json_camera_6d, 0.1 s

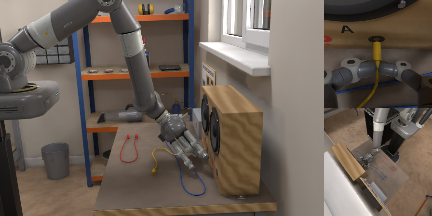R 135 171 1242, 70 71 10, -4 18 -98, 0, tips 0 -14 157, 30 110 169, 0 9 160, -30 116 164. Camera 537, -3 -96 -26
{"arm": {"position": [0.135, 0.171, 1.242], "rotation": [0.716, -0.680, -0.156, -0.041, 0.182, -0.982], "gripper": 0.000, "thumb": [0.000, -0.014, 0.157], "index": [0.030, 0.110, 0.169], "middle": [0.000, 0.009, 0.160], "ring": [-0.030, 0.116, 0.164]}}

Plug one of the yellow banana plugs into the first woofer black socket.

{"arm": {"position": [0.140, 0.170, 1.241], "rotation": [0.714, -0.682, -0.158, -0.043, 0.182, -0.982], "gripper": 0.000, "thumb": [0.000, -0.004, 0.152], "index": [0.030, 0.109, 0.169], "middle": [0.000, -0.007, 0.150], "ring": [-0.030, 0.108, 0.169]}}
